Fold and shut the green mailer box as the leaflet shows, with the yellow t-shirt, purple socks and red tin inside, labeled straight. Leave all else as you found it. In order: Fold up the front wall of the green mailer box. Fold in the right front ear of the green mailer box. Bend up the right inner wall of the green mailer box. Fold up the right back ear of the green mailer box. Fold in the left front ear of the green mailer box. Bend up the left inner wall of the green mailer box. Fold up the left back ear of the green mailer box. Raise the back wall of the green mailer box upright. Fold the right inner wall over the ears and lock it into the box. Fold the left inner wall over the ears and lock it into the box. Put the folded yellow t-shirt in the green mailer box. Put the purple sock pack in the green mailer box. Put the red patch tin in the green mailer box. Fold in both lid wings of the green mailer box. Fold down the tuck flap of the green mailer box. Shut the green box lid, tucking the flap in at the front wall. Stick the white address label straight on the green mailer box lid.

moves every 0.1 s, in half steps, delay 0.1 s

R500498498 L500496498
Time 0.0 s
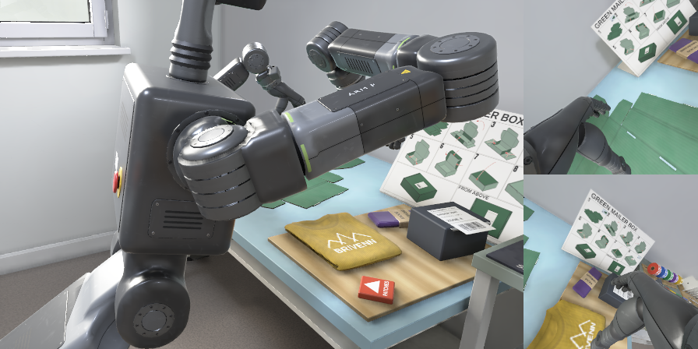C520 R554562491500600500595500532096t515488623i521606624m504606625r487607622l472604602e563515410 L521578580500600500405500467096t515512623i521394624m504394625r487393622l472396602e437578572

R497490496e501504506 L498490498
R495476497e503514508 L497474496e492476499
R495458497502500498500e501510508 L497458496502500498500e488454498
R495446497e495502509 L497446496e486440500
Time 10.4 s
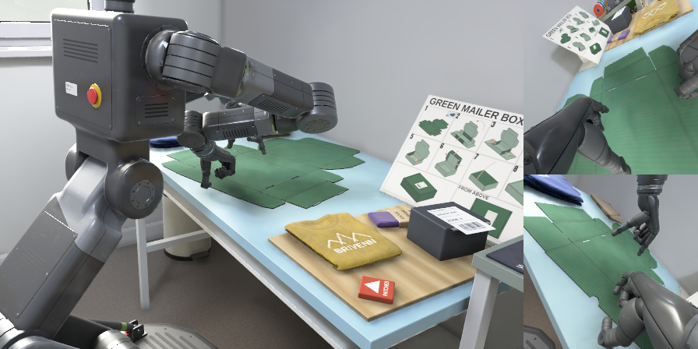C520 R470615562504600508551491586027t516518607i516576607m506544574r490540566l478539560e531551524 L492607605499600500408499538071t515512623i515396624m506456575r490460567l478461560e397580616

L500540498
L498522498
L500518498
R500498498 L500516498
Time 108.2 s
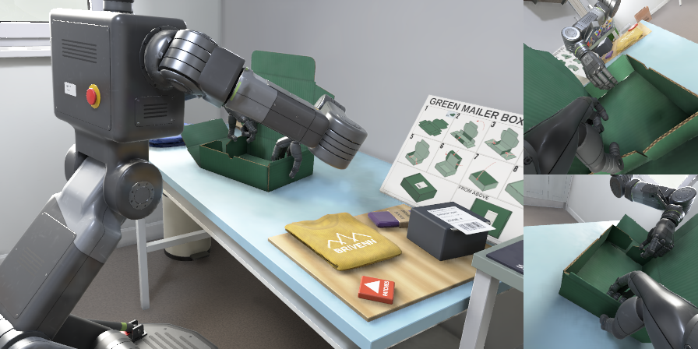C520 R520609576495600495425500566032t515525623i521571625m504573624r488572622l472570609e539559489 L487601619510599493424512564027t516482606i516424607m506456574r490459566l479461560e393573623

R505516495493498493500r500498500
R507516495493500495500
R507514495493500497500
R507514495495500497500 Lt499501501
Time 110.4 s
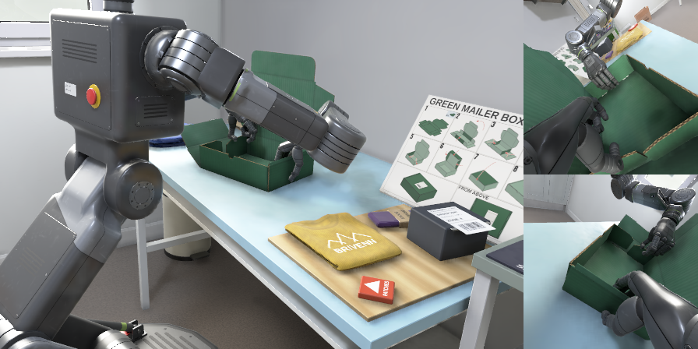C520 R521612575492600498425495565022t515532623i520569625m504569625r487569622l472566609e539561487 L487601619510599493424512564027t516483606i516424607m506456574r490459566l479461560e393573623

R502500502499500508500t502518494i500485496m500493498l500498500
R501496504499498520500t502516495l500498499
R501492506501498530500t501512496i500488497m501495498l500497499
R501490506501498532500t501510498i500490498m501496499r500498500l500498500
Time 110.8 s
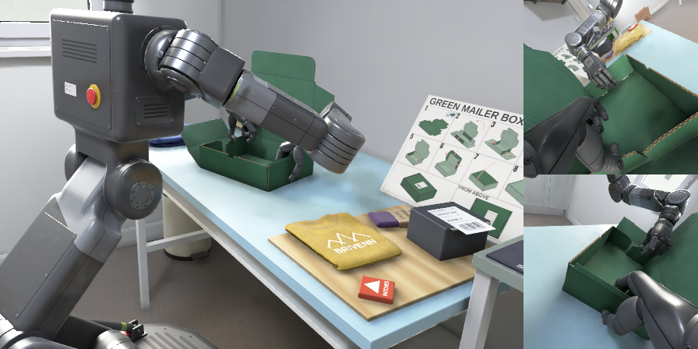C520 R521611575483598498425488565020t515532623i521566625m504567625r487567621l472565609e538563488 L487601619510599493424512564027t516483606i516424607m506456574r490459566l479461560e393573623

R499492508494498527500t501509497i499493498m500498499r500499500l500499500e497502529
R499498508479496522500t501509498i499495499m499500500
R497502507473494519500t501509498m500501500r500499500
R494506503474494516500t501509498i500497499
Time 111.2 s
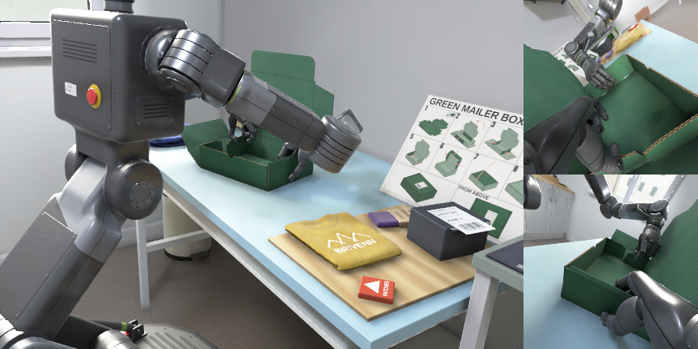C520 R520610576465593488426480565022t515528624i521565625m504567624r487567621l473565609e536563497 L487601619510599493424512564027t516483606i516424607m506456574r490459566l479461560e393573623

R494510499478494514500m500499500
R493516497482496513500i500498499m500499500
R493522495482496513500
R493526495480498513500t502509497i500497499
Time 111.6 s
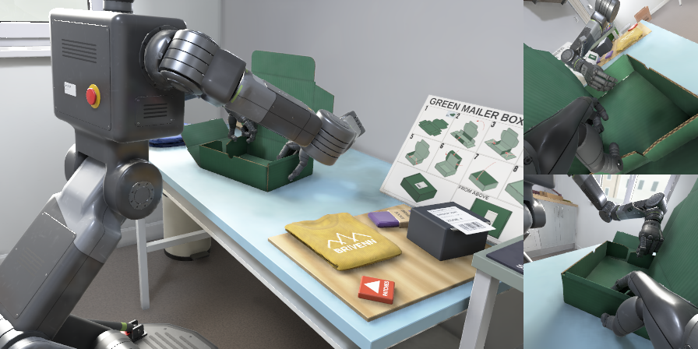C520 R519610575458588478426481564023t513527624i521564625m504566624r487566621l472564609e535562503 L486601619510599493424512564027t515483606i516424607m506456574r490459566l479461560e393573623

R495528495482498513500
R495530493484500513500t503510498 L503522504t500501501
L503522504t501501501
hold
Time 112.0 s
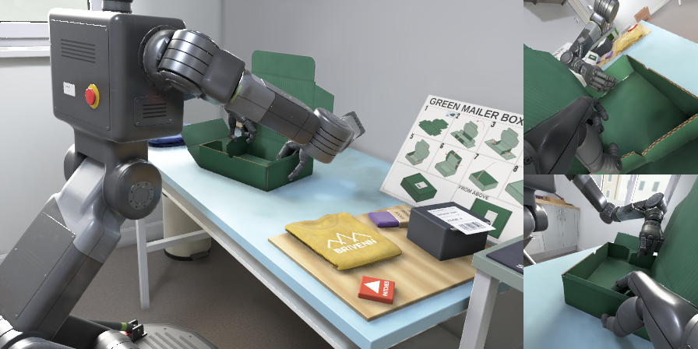C520 R519610576457587476425481563023t513527624i521564624m504566624r487566621l472564609e535562504 L486601619510599493424512564027t514483607i516424607m506456574r490459566l479461560e393573623

Lt502500501
R497530492482500511500t503519494i500493498m500498499r500498500
R496532490481500509500t505531488i500487495m500495498r500497499l501499500
R498532490483502505500t505534486i500485495m500494498r501496499
R498530490482502501500t505534486i499485495m500494499 Lt503501500
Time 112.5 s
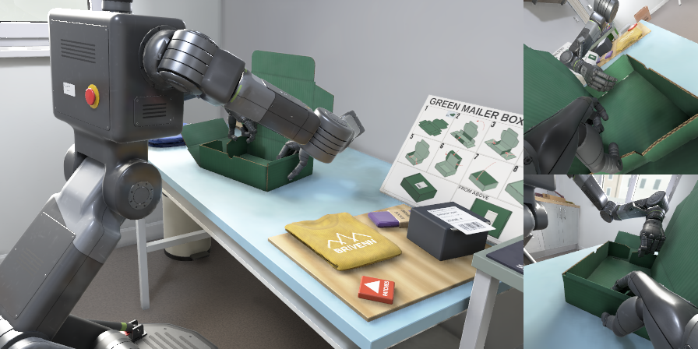C520 R519610575460588475424483563017t514529623i521561624m504563623r487563621l472563609e535562504 L486601619510599494424512564027t515482606i516424607m506456574r490459566l479461560e393573623

R500526490484504499500t505533486i499485495m500495499r500498500l501499500
R503518491489506496500 L500520500
R503512493497506492500r500498500 L500520500t503501501
R503504495505506491500l501499500
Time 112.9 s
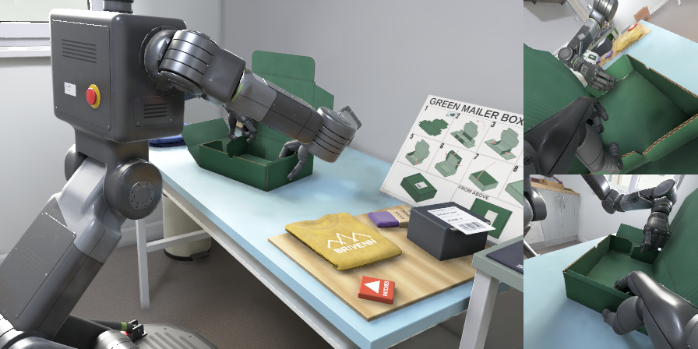C520 R520611575469591474423492564010t515535622i521560624m504560623r488561621l471562609e537561501 L487601619510599493424512564027t516482606i516424607m506456574r490459566l479461560e393573623

R501500496507506495500t504527487r500498500
Rt504528487i499482494m500493498r500497499
hold
hold
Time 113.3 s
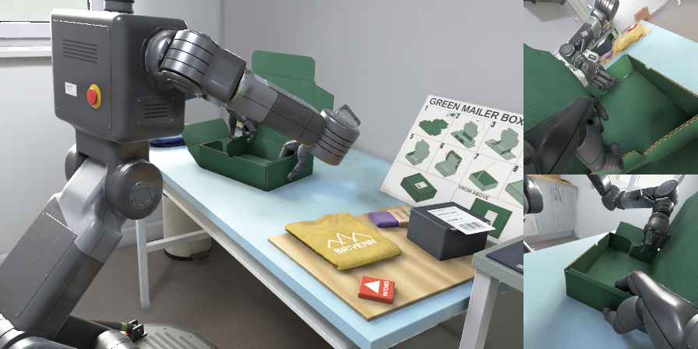C520 R521611574471593478425492565007t515537622i521559624m504560623r488560621l472561609e537561498 L487601619510599493424512564027t517482607i516424607m506456574r490459566l479461560e393573623

Rt505529486i499481492m501492497l501499500
R500502500
R500504500496500503500
R500508500493500505500
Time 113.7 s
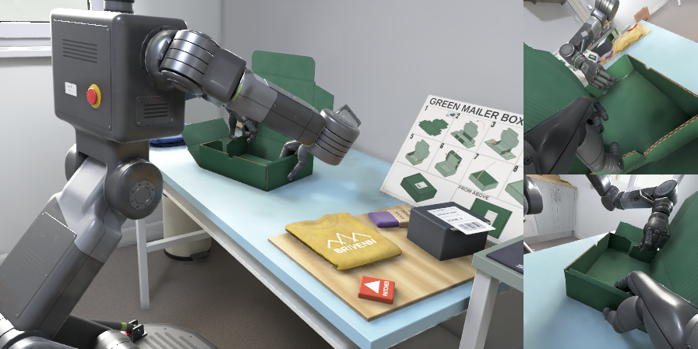C520 R521611574470593477425492565006t515537622i520559624m505559624r488560620l473560609e537561499 L487601619510599493424512564027t516482606i516424607m506456574r490459566l479461560e393573623

R500512500491500508500 Lt502502500
R500516500489500508500
R498520498487500508500 Lt502502500
R497522496487500510500t505531485i500483493m500494498l500499500
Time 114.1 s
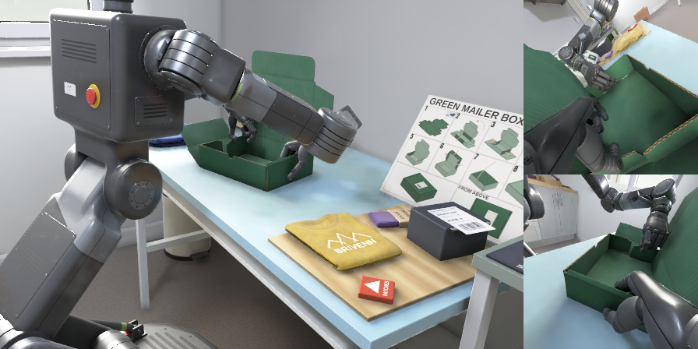C520 R521611574468591474424492565006t515537623i520558624m505558623r488559620l473560609e536561501 L487601619510599493425512565027t516483606i516424607m506456574r490459566l479461560e393573623

R499522494487502510500
L500522500
R497524494
hold
Rt504529487i498485494m500496498
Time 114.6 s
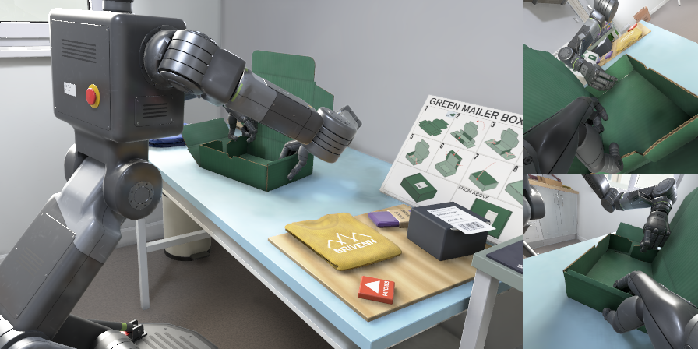C520 R521611575468591474424492564006t515536623i522557624m505558624r488558620l473559609e536561502 L487601619510599493425512565027t516483606i516424607m506456574r490459566l479461560e393573623

R497526494484502513500t503524490i498488496m500497499r500500501
R497530492480502515500t503521491i498489496m500498499
R497534492480502517500t503520492i498491496m500499499e487506530
R496536490479502518500t503518494i499492497
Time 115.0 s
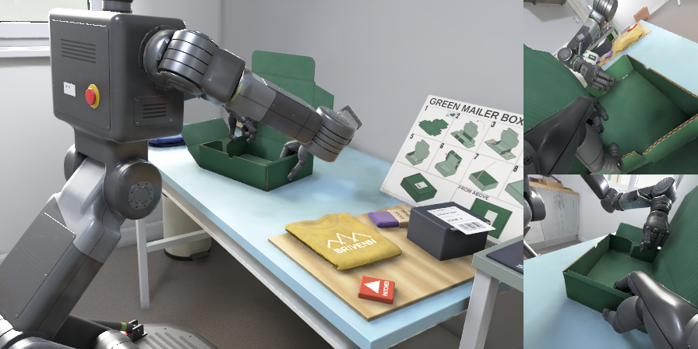C520 R520611575467590472424491564007t515535623i521557624m504558623r488558621l472559609e536560503 L487601619510599493425512565027t515483606i516424607m506456574r490459566l479461560e393573623

R496538490479502518500t502517494r500499500 Lt504501501
R498540490477504518500
Rt502517494i500493497m500500501
Rt502516495i500494498
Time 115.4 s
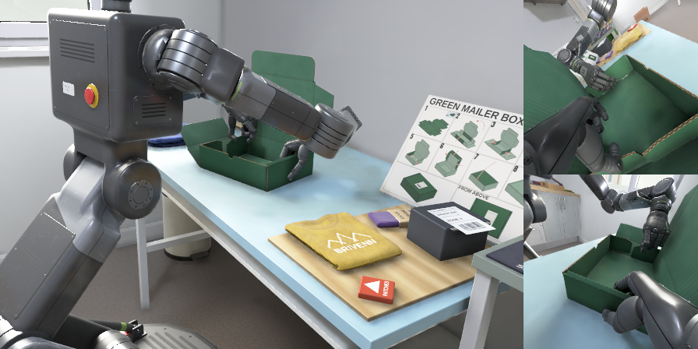C520 R520611575466590471423492564008t514534624i521556624m504558624r488558621l472559609e536560505 L486601619510599493425512565027t515483607i516424607m506456574r490459566l479461560e393572623

Lt505501500
hold
R498540488479504518500t503519493i499493497m500499499r500499500
R498530490487506510500t504529487i499487495m500496498r500498499
R497518494496508503500t505533484i499485493m500495497r500497499
R497510496503508495500t504533484i499484493m500495498l501499500
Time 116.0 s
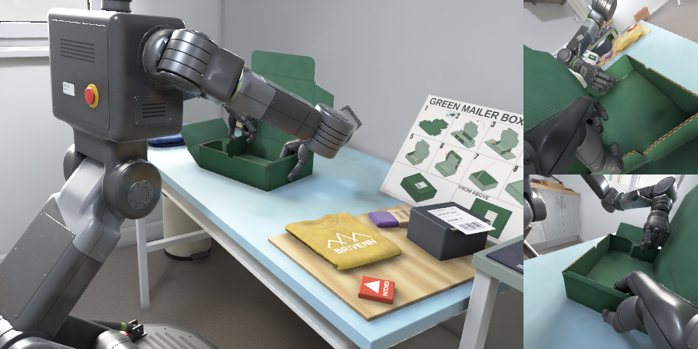C520 R521611575469591473423493564005t515536623i521556624m504556623r488556620l472559609e537560502 L487601619510599493425512565027t517483606i516424607m506456574r490459566l479461560e394572623

R498504498511508490500 Lt502501500
R498502500518506487500 Lt502501501
R496504501522504484500t503530485m500495497r500497499 L496520499t501501501
R496506501526504486500m500494497l500499500
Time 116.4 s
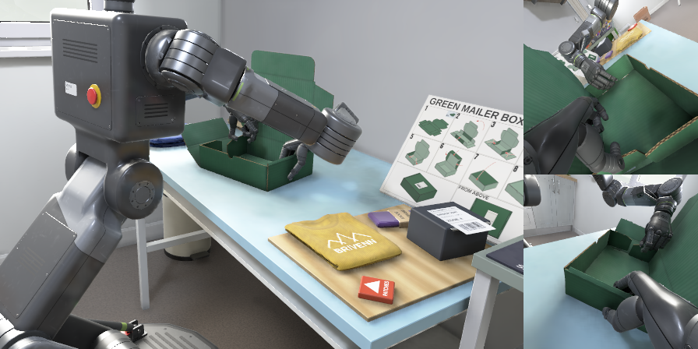C520 R521611575478596484425493566003t516538623i522556624m504557624r488557621l473558609e538560493 L487601619510599493425512565027t517482606i516424607m506456574r490459566l479461560e393572623

R498506498529504491500 L496520501
R500508498528504500500
R500508500525504506500r501495498 Lt501501500
R500506500520502511500
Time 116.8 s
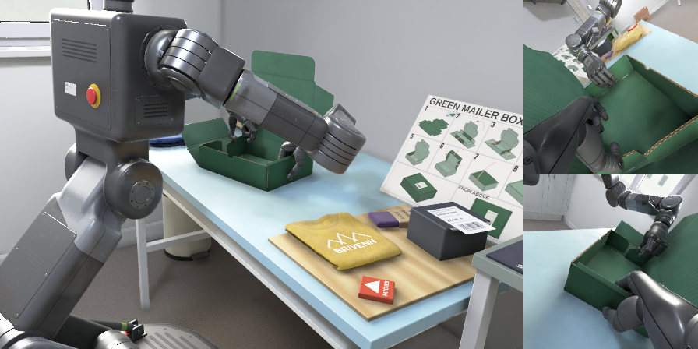C520 R521611574482598503426484565003t516538623i522556624m504557624r487557621l472558609e538563484 L487601619510599493425512565027t517482607i516424607m506456574r490459566l479461560e393573623

R500506502516500512500
Rt502529486i498483493l502497499 Lt501501501
R501506504505502503500
Re501498494
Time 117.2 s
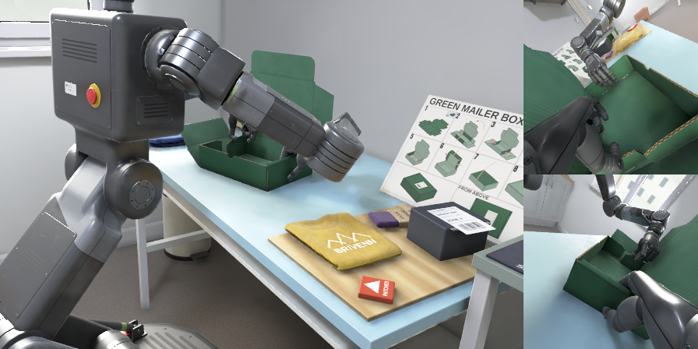C520 R521611574476596511427475563003t517538623i523556625m504557624r488557621l473560609e537564483 L487601619510599493425512564027t516482606i516424607m506456574r490459566l479461560e393573623

R498506502
hold
R498506502502504502500t501528487l500498499
R499504504492502501500t501526489i496484493m501495497
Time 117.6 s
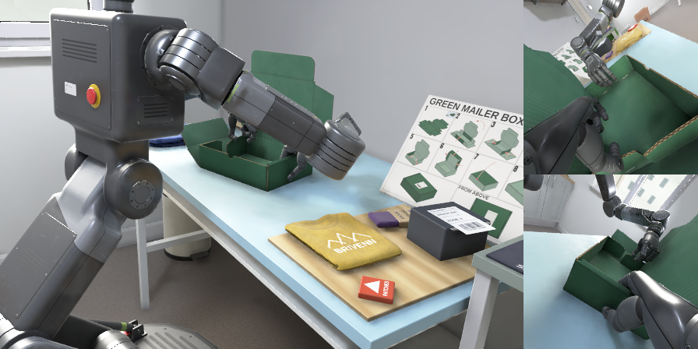C520 R521611575476596511427474563003t517538623i524556625m504557624r488557621l473560609e537563483 L487601619510599493424512564027t516482607i516424607m506456574r490459566l479461560e393573623

R499504506482500499500t500524489i496485493
R497504509476500500500t500523490l501499500 Lt500501501
R498506511474500500500t500522491i500486494
R500506510470498505500m500496498r500496499
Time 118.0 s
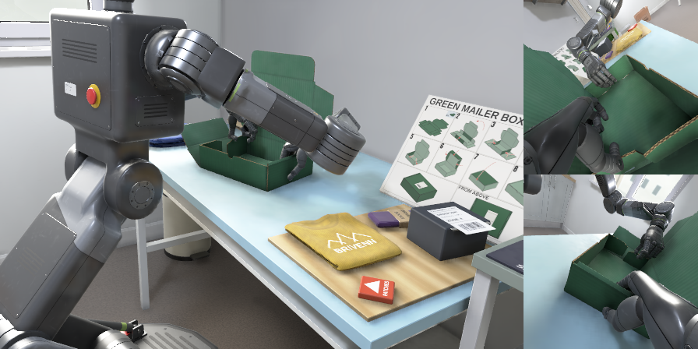C520 R521611574476597499426482565003t516538623i520556625m505557623r488556621l473559608e538562487 L487601619510599493424512564027t516482607i516424607m506456574r490459566l479461560e393573623

R500508510469496511500t501522491i500487495r500497499l499501500
R499512506470498517500
R496514503474498516500t500522491m500497499r501497499
R494520499478498516500i499488495
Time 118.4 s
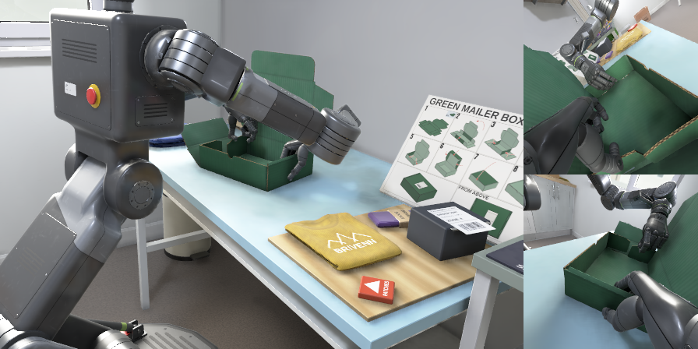C520 R521611575469592477425491566004t516537623i521556625m505556623r487556621l473559609e537560501 L487601619510599493424512564027t516482607i516424607m506456574r490459566l479461560e393573623

R493528495480500515500t503524490m500498500r500499500 Lt500502501
R493532493480500515500i500490496
R492534491477502518500r500499500 L503522504
R492536491 L503522504
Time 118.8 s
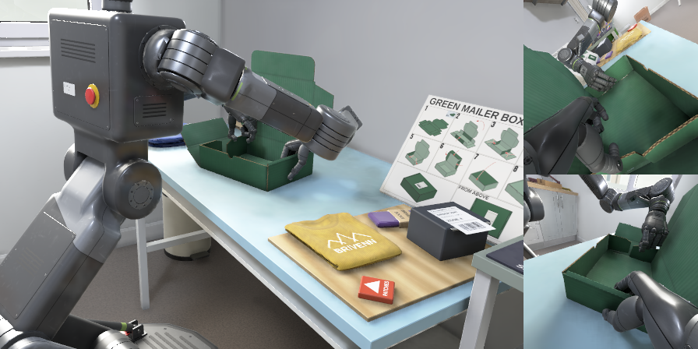C520 R521610575466590472424492564004t514535624i520554624m505555623r488555621l472559609e536560504 L486601619510599493425512564028t514483607i516424607m506456574r490459566l479461560e393573623

R492536491 Lt501500500
R492536491480502517500
Rr500499500
hold
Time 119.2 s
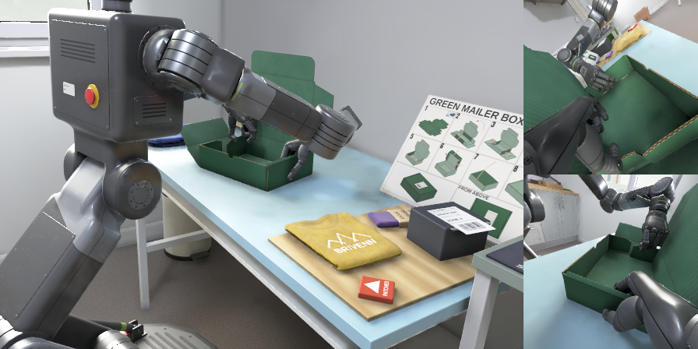C520 R521610575466590472424491564004t514535624i521554624m505555623r488554621l472559609e536560504 L487601619510599493424512564027t515483607i516424607m506456574r490459566l479461560e393573623

Rt503523490i500492496m500500499
R492536491479504518500t503520492i500494497m500501500
R494538491477504518500t503518493
Rt503517494i499496498m500502501
R494540491477504518500t502516495i499497499
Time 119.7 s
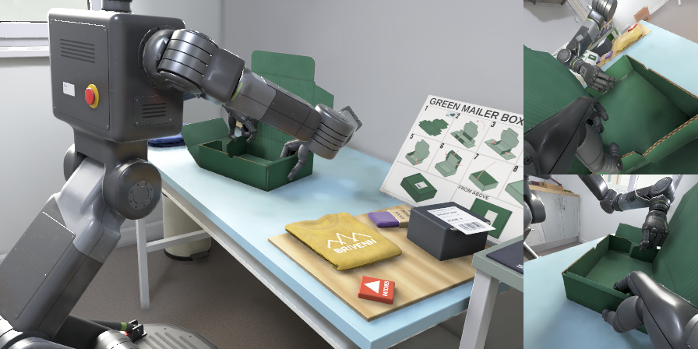C520 R520610575466589471424492564006t514534624i521554624m505556623r488553621l472559609e536560505 L486601619510599493424512564027t515483607i516424607m506456574r490459566l479461560e393573623

Rt502515495l501501500
hold
Rt502515495i500498499m500501500 Lt502500501
hold
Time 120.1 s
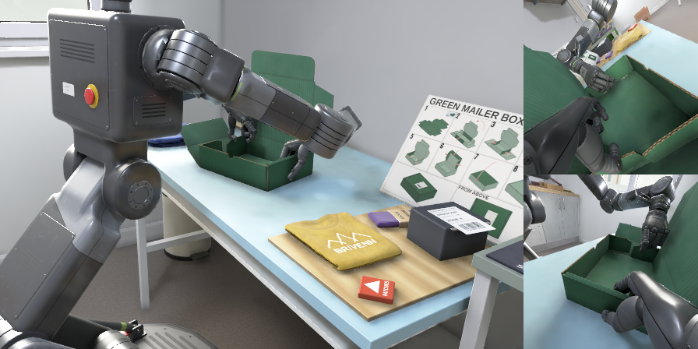C520 R520610575466589470424492564007t514533624i520554624m504557624r488553621l472560609e536560505 L486601619510599493424512564027t515482606i516424607m506456574r490459566l479461560e393573623

Rt502514496 L503520504
L502500502t502501501
R496536488480504517500 L498476500
L481470483495500497500
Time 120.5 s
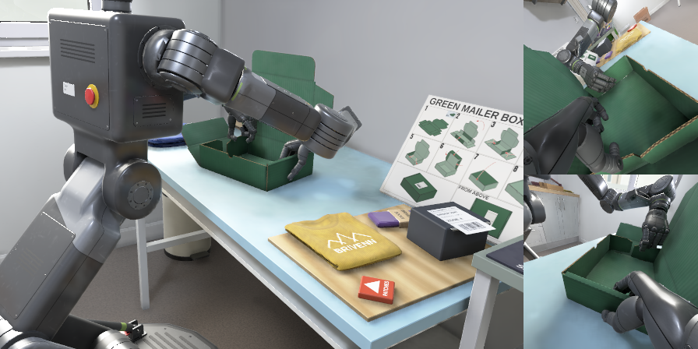C520 R520611576465589470424492564007t515535624i521555624m504558623r488553621l472560609e536560505 L486600619510599492424513564027t516483607i516424607m506456574r490459566l479461560e393572623

Rl501501500 L456480463496502499500
L441496451496504501500t500500499
R496534486 L444498452496504501500t499500499
L465510469
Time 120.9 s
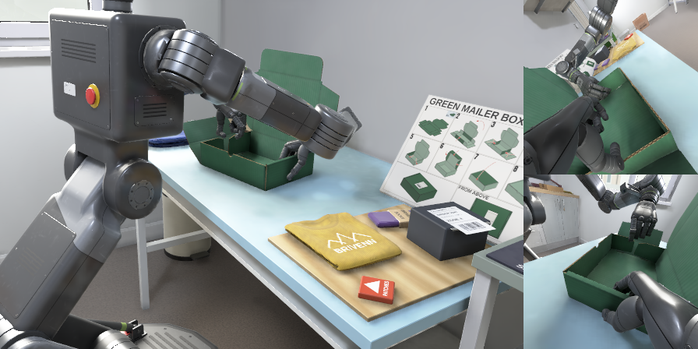C520 R520611576465589470424492564007t515535624i521555624m504558623r488554621l472561609e536560505 L475597609511599490426515566027t517483607i516424607m506456574r490459566l479461560e381574623

L491522491
L507528503
L511524506
L511522508t501500500
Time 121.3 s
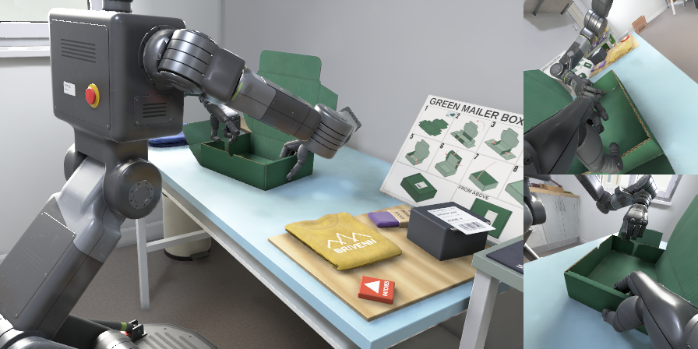C520 R520611576465589469424492564007t515535624i521555624m504558623r488554621l472561609e535560506 L474600608511599490426515566027t515482606i516424607m506456574r490459566l479461560e380575621

Rt501512496 L509522509
L507520507
L505520505
hold
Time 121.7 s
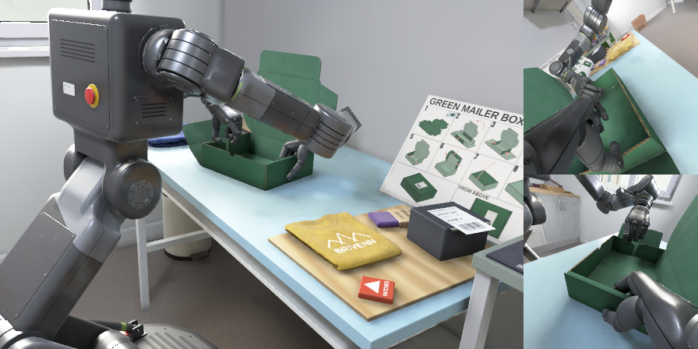C520 R520611576465589469424492564007t515535624i521555624m504558623r488554621l471561609e535560506 L475601609510599490426514566026t517482606i516424607m506456574r490459566l479461560e381575621

Lt499501501
L503518504
L503500504t498502501
L505474503
L513438516493502493500
L517412528490504489500t499500500
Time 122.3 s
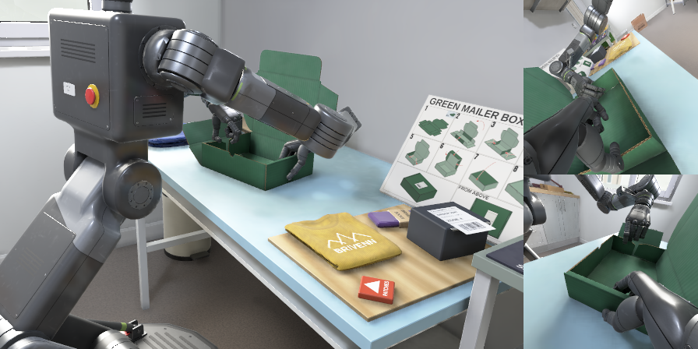C520 R520611576465589469424492564007t515535624i521556624m504558623r488554621l472561609e535560505 L475597610510599489426514566028t516483607i516424607m506456574r490459566l479461560e382573623

L511410541488506488500t500499499
L500418551488506486500
L472444563488504486500
L443474572486502488500
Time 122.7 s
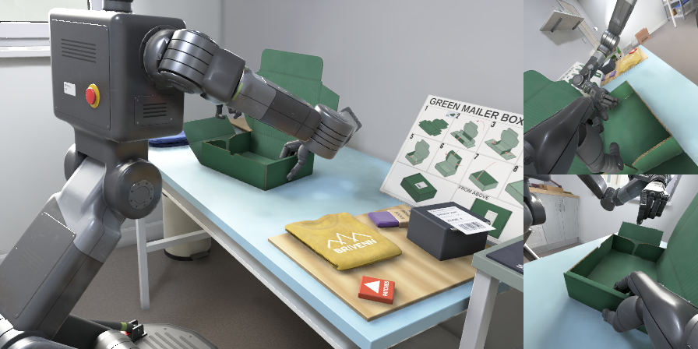C520 R520611576465589470424492564007t515535624i521556624m504558623r488554621l472561609e535560505 L475579619520596481431527567027t516482606i516424607m506456574r490459566l479461560e383568627

L427492576486500488500
L425496577488500488500
L427498575488500488500
L427500575486500488500
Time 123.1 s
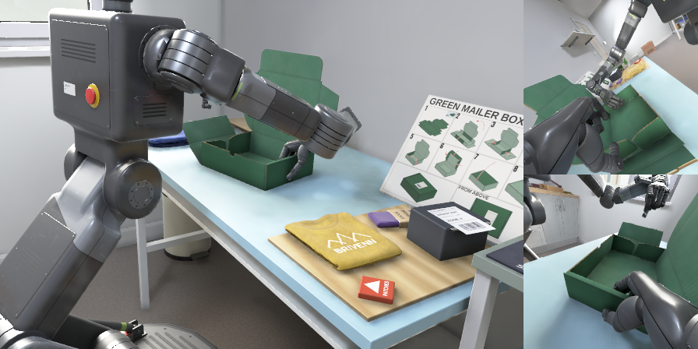C520 R520611576465589470424492564007t515535624i521556624m504558623r488554621l471561609e535560505 L460576634529592472434540564027t516482606i516424607m506456574r490459566l479461560e372566627

L427508575488500490500
L429522572491500491500
L430534572491500493500
L438536567493500495500
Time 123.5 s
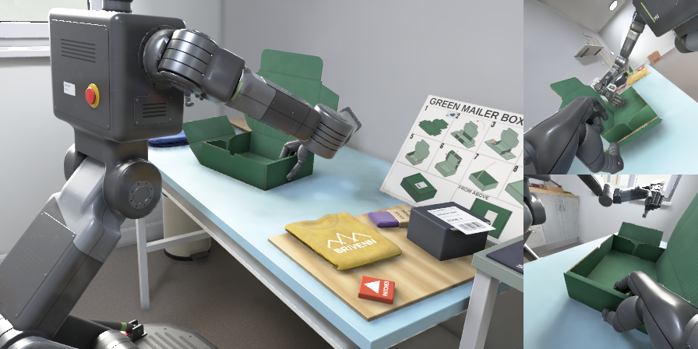C520 R520611576465589470424492564007t515535624i521556624m504558623r488554621l471561609e535560505 L444579649537586464438551559027t516482606i516424607m506456574r490459566l479461560e367565627

L462526543495500497500
L488510516
hold
L506500499
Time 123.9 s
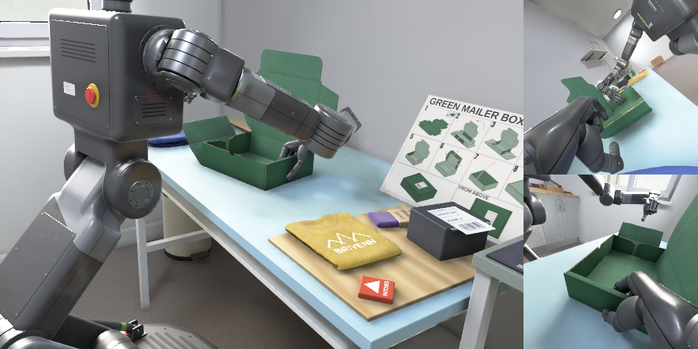C520 R520611576465589470424492564007t515535624i521556624m504558623r488554621l472561609e535560505 L436583657539584462440555558027t516482606i516424607m506456574r490459566l479461560e367564627

hold
Lt501502503i500497505m500500503r500501500
Lt503508512i500488514m499497520r500502511l500500502
Lt500518516i501478516m498477541r498492537l500501522
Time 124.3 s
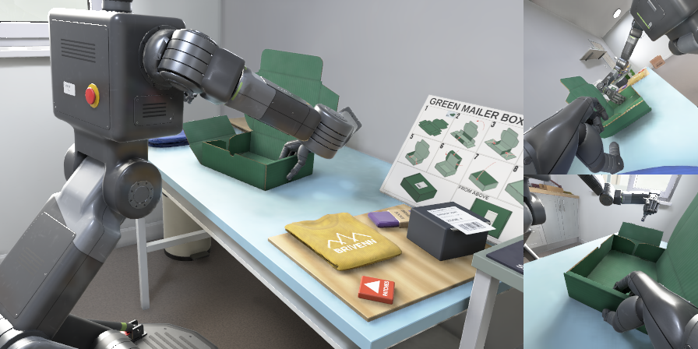C520 R520611576465589470424492564007t515535624i521556624m504558623r488554621l471561609e535560505 L436583657539584462439554558029t517483608i516422611m506456577r490460567l479461560e367564627

Lt499525513i504477510m498454544r496458553l497481544
Lt498521506i505487504m499442529r497441542l493446542
Lt499511501i504494500m500465511r498445517l492440521
Lt499504499i502497500m500481500r501474501l495456498
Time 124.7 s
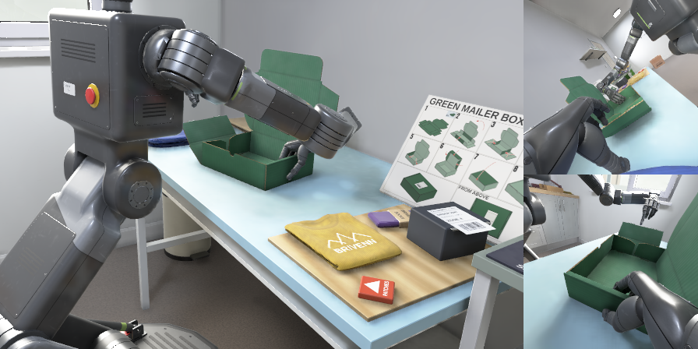C520 R520611576465589470424492564007t515535624i521556624m504558623r488554621l471561609e535560505 L436583657539584462439554558094t516510624i520396625m504406626r487415623l474427609e367564627

Lm500493499r501486498l500484495
Lm500494499l501493497
Ll500497498
Ll500497499
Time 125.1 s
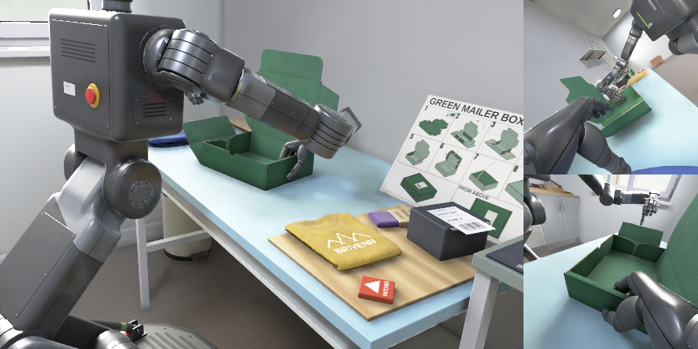C520 R520611576465589470424492564007t515535624i521556624m504558623r488554621l471561609e535560505 L436583657539584462439554558096t515512623i521394624m504394625r488394622l472398603e367564627

hold
hold
hold
hold
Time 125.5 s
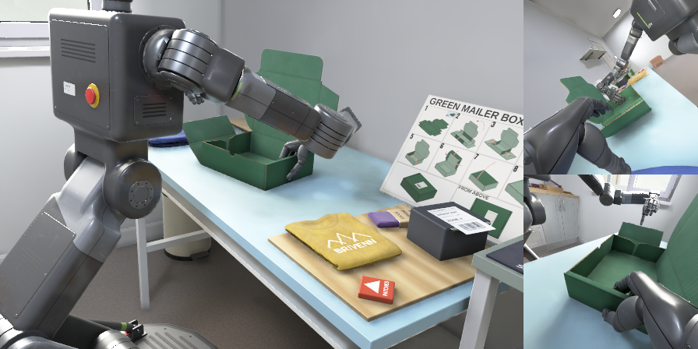C520 R520611576465589470424492564007t515535624i521556624m504558623r488554621l472561609e535560505 L436583657539584462439554558096t515512623i521394624m504394625r488393622l472396602e367564627

hold
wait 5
L511534494512500510500t500492501i500508501m500504500r500503500l500502502e492500499
L518568487522502521500t500486501i500513501m500509500r500509500l500506504
L528582475524502524500t500484501i500515501m500513500r500512500l500509505
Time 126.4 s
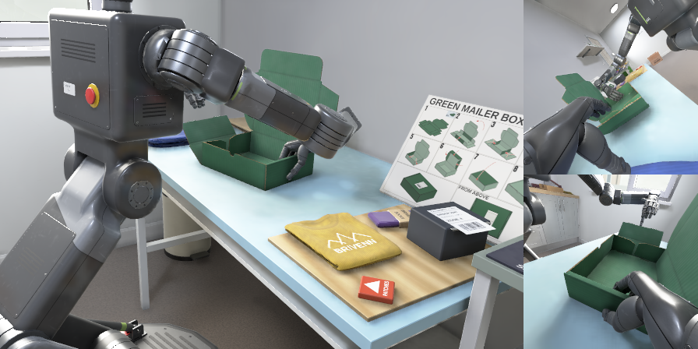C520 R520611576465589470424492564007t515535624i521556624m504558623r488554621l471561609e535560505 L437590655532589468436545562089t516504624i521402625m504398625r488397622l472398603e366564627

L541572465520500521500t499487500i500513500m500512500r500511500l500509504
L557548450508500509500t499494500i500506500m500512500r500511500l501509504
L567522439495500495500t500496500i500505500m500505500r500510500l501509503
L569506436487500484500t500498500i500502500m500505500r500505500
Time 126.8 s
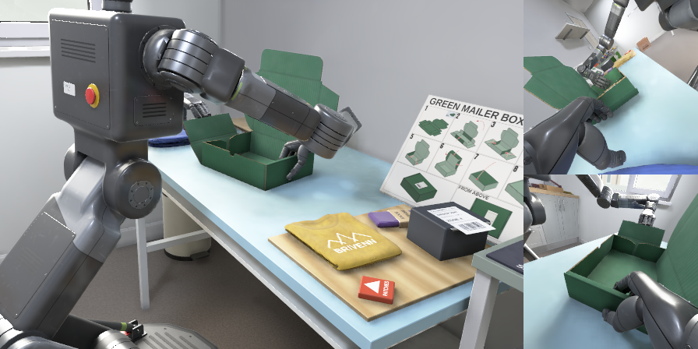C520 R520611576465588470424492564006t515535624i521556624m504558623r488554621l472561609e535560505 L448601646526593474433537565064t515493624i521414625m504412625r488412622l473410609e368570623

L565496441480498479500t500495500m500499500r500503500
L557494448476498476500t500491500i500503500m500501500
L550492456476500474500t500501500i500501500m500502500e521530478
L541492465476500474500t500503500m500503500
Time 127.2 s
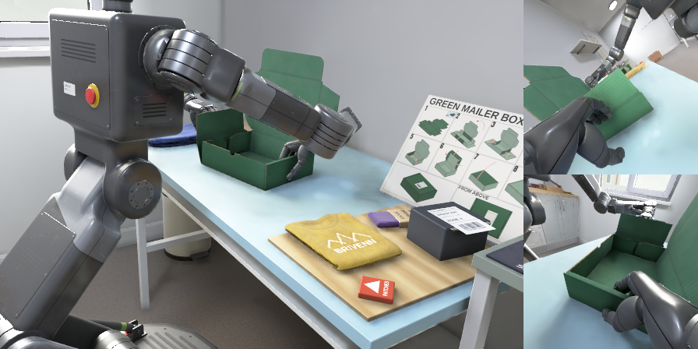C520 R520611575464588470424492565006t515535624i521556624m504558623r488554621l472561609e535560505 L460599634541582461441557557055t515486624i521417625m504414625r488415622l473413610e373578618

L534494472474500476500i500499500
L529496477474500474500
L527494477476500476500
L530496475486500486500i500497500m500499500
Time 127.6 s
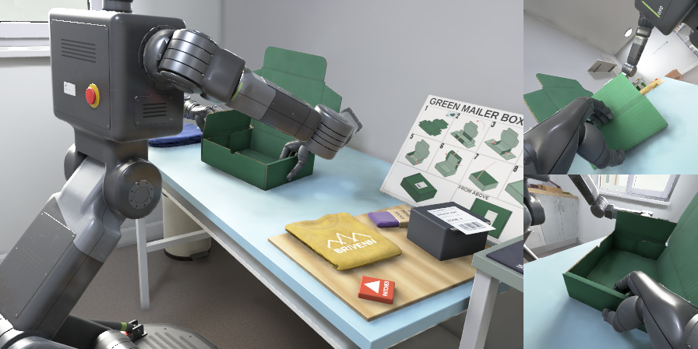C520 R520611575464588470425491565006t515535624i521556624m504558623r488554621l472561609e535560505 L466597628554567448452575546058t515491624i521418625m504416625r488415622l473413610e377582615

Rr500499500 L534498470
L541502463i500492501m500496501
L548506458503500504500i499488501m500493502
L543510465512500514500i499484502m499490502
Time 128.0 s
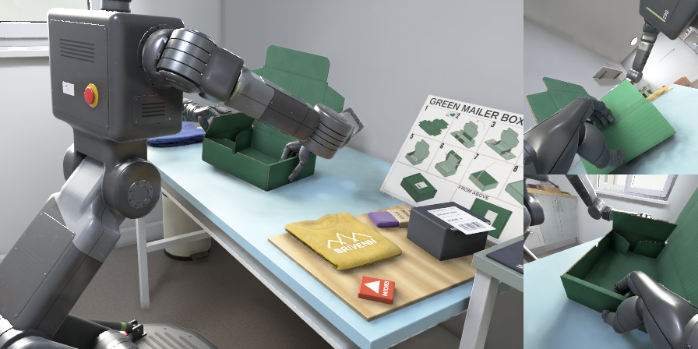C520 R521611574463588470426492566011t515529625i520552623m504558623r488551620l472561609e536560505 L470595624558561445456579542050t515491624i522427624m504423624r488415622l473413610e380585611

L536514470522500525500i499481502m499488502
L530516475529500530500i499478501m499486502
L528516475529500532500i499474501m500484503
L528516473529500532500i499469501m500485503
